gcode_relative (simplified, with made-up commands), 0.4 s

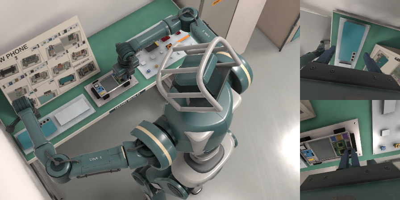R 430 -24 41, 0 -1 -100, -15 -99 1, 9. L 509 432 76, 0 0 -100, 99 -16 0, 88. Base. Camera -268 618 1725, 29 -34 -90, -71 -70 4

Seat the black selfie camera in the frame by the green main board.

T1 G91 G1 X0.0 Y0.0 Z0.0 A0.0 B0.0 C0.0 S23.9
